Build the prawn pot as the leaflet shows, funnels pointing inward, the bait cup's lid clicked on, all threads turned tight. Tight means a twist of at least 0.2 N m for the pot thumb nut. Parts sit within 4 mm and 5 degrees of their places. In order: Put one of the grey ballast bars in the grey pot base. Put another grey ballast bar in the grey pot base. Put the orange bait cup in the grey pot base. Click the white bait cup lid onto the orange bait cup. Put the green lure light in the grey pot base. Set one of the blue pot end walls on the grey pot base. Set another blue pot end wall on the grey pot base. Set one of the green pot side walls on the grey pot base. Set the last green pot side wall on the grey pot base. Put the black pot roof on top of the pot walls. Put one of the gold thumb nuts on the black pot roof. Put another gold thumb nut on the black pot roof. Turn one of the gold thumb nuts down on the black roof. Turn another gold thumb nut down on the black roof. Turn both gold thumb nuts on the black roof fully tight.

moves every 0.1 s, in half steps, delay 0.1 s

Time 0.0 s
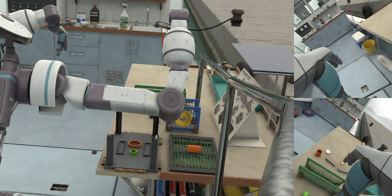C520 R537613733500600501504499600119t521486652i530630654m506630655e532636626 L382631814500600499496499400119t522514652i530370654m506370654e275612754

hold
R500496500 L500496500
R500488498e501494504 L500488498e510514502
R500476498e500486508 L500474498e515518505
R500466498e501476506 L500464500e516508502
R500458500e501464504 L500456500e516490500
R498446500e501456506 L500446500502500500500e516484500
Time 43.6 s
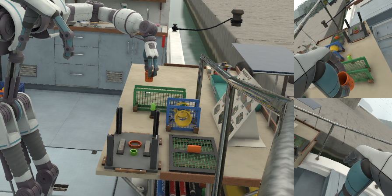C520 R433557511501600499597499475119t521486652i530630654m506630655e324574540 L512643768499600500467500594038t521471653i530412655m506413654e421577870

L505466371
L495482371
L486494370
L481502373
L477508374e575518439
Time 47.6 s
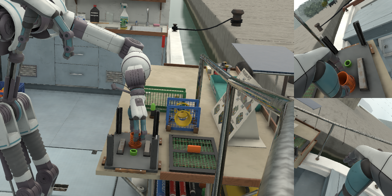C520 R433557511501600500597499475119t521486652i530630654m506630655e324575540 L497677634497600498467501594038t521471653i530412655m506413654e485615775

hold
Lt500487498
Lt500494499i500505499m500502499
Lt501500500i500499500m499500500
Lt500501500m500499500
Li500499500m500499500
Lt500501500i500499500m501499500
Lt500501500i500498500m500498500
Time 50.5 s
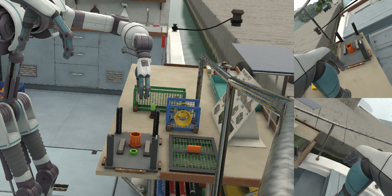C520 R433557511501600500597499475119t521486652i530630654m506630655e324575540 L502651706498600498477502597060t521482653i530402655m506402655e460591840

L512484630502512502500e423470574
L512490632502512502500e424472567
L512492632502510502500e423476562
L512496630502510500500e426474553
L513500630500510500500
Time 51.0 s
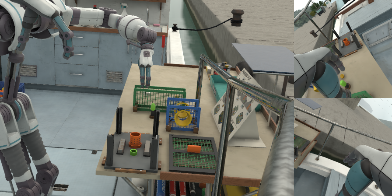C520 R433558511501600500597499475119t521486652i530630654m506630655e324575540 L504647738499600499486501599060t521482653i530402655m506402655e441584858

L512508630500512502500
L514516630502510502500
L513522628502510500500
L513530626502510500500
L513540624502510500500
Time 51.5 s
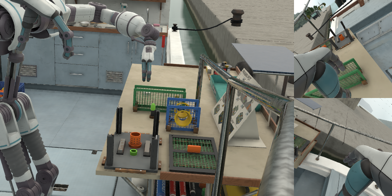C520 R433557511501600500597499475119t521486652i530630654m506630655e324575540 L507649770499600498495501600060t521482653i530402655m506402655e424578868

L512546620502508500500
L513556613502506500500
L512568608502506502500
L512578599502506502500
L511586591502506500500
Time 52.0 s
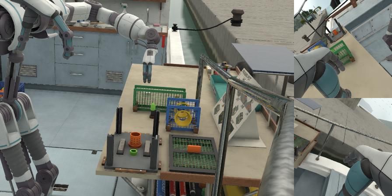C520 R433557511501600500597499475119t521486652i530630654m506630655e324575540 L509662800499600498502502600060t521482653i530402655m506402655e417577871

L510580573
L507566552
L505540528
L502518512
hold
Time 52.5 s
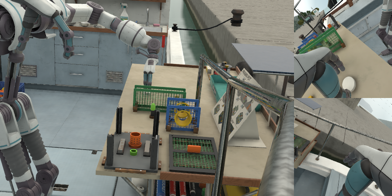C520 R433557511501600499597499475119t521486652i530630654m506630655e324575540 L511679816499600499505502600060t521482653i530402655m506402655e419580870

hold
hold
L498514498
L497528496t500498500i500502500m500502500
L497538496t500494500i500505500m500506500
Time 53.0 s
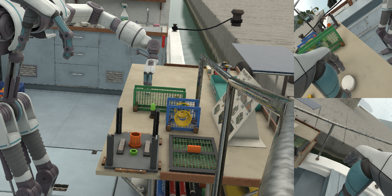C520 R433557511501600500597499475119t521486652i530630654m506630655e324574540 L512680817500600499505501600060t521482653i530402655m506402655e419581870

L500534498t500491500i500509500m500509500
L500522498t500490500i500510500m500506500
L500508500t500496500i500505500m500506500
Lt500502500i500501500m500501500
Lt501491498i499507499m500504499
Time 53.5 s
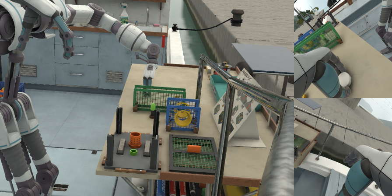C520 R433557511501600499597499475119t521486652i530630654m506630655e324574540 L511687816499600499505501600043t521474653i530411655m506410655e421583869

Lt502479495i499514497m500506498
Lt503470492i499519495m500509497
hold
Lt503471492i500522494m500510497
hold
